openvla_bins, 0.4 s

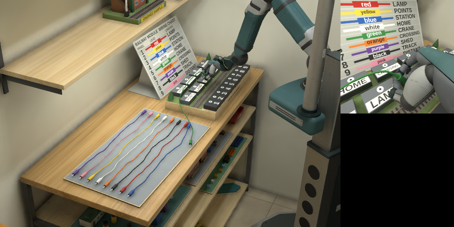R 151 -164 2531, -60 72 33, -16 -52 84, 0, tips 17 40 106, 20 49 108, 7 45 63. Base. Camera 2102, 0 -85 -52

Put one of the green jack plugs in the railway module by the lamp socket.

155 133 129 156 118 68 0 128 128 128 128 129 129 128 128 128 128 128 128
